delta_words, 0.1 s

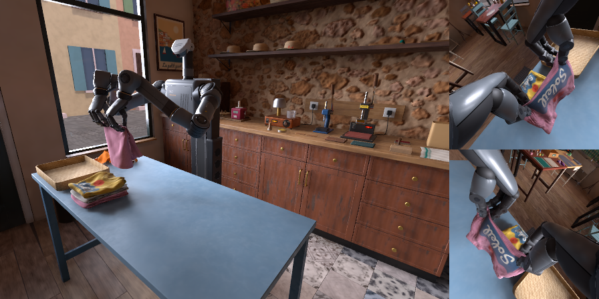R -573 226 1118, 19 95 23, -27 28 -92, 2, tips 17 33 124, 24 52 125, 6 51 126, -13 48 121. L -467 227 1042, 18 95 24, 83 -28 48, 2, tips 16 -36 124, 24 -55 125, 6 -54 126, -13 -48 121. Base. Camera 562, 1 30 95, 100 -2 0

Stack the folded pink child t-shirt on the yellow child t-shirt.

R left 9 down 10 tipaway 0 close 2t505536483i498476488m500486492r501499500 L left 8 down 11 near 2 tipaway 0 close 2t505465483i498522490m500514493r501501500 B500500500
